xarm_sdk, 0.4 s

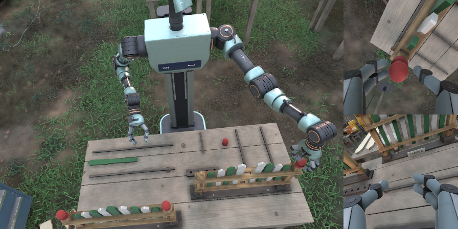R 413 -261 198, 87 8 -48, -5 -97 -25, 46, tips 0 -32 145, 12 31 146, -12 31 146. L 667 485 324, 6 4 -100, -87 -49 -7, 48, tips 0 33 145, 12 -32 146, -12 -32 146. Base. Camera 1030 -41 1323, -56 -2 -82, 7 99 -8
right.set_servo_cartesian([413.3, -261.3, 197.6, -152.7, -57.1, -26.2])
right.set_gripper_position(313)
right.move_thumb(0.0, -32.2, 145.1)
right.move_index(11.5, 31.4, 146.4)
right.move_middle(-11.5, 31.3, 146.3)
left.set_servo_cartesian([666.5, 484.8, 324.4, -175.7, 0.5, -60.3])
left.set_gripper_position(321)
left.move_thumb(0.0, 32.6, 145.1)
left.move_index(11.5, -32.1, 146.3)
left.move_middle(-11.5, -31.9, 146.5)
base.move(0.0, 0.0, 0.0)

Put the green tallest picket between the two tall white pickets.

right.set_servo_cartesian([421.3, -275.8, 182.4, -154.1, -51.5, -28.1])
right.set_gripper_position(315)
right.move_thumb(0.0, -32.4, 145.1)
right.move_index(11.5, 31.6, 146.3)
right.move_middle(-11.5, 31.4, 146.2)
left.set_servo_cartesian([666.4, 485.2, 336.0, -175.7, 0.5, -60.3])
left.set_gripper_position(326)
left.move_thumb(0.0, 33.4, 145.0)
left.move_index(11.5, -32.5, 146.1)
left.move_middle(-11.5, -32.7, 146.4)
base.move(0.1, 0.0, 0.0)
